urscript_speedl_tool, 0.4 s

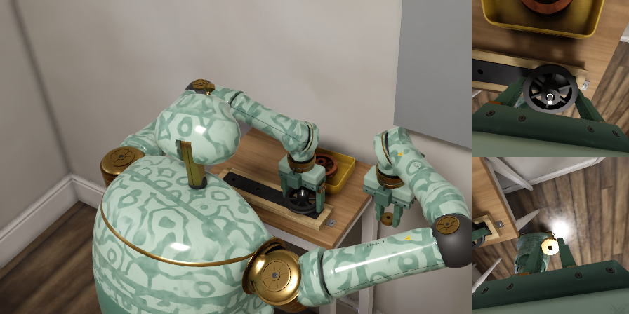R 243 1142 1086, -1 100 0, 80 0 -59, 29. L 60 1246 1268, 0 100 -1, 80 0 -60, 92. Base. Camera 1294, -6 65 76, 100 9 0

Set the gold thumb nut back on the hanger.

speedl(in_tool([0.000, 0.000, 0.000, 0.00, 0.00, 0.00]), a=5) # right
rq_move(211) # right
speedl(in_tool([0.000, 0.000, 0.008, 0.00, 0.00, 0.00]), a=5) # left
rq_move(71) # left
set_base([0.000, 0.000, 0.000])
